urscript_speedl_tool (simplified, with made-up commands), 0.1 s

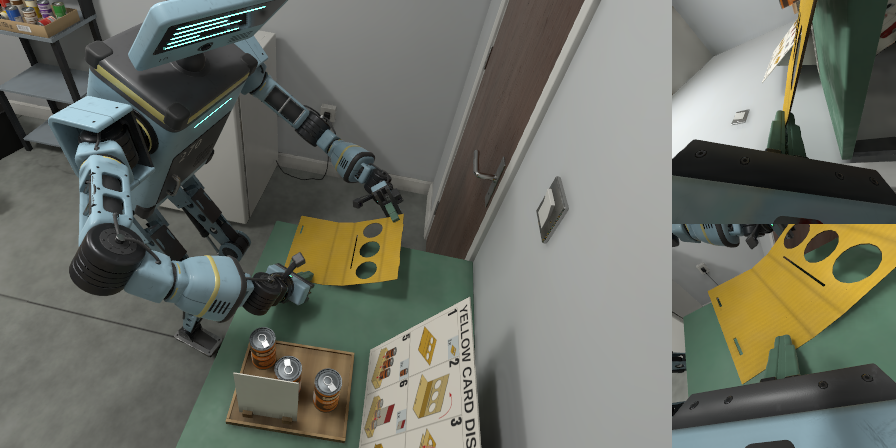R -2 886 676, 48 56 68, 83 -1 -56, 0. L 235 826 844, 15 -19 -97, 53 84 -8, 1. Base. Camera 1723, 6 71 70, 100 -8 0

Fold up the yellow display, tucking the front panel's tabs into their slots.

right: speedl(in_tool([0.000, 0.000, 0.000, 0.00, 0.00, 0.00]), a=5)
right: rq_move(250)
left: speedl(in_tool([-0.008, -0.093, 0.003, 0.28, -0.01, 0.65]), a=5)
left: rq_move(255)
set_base([0.000, 0.000, 0.00])
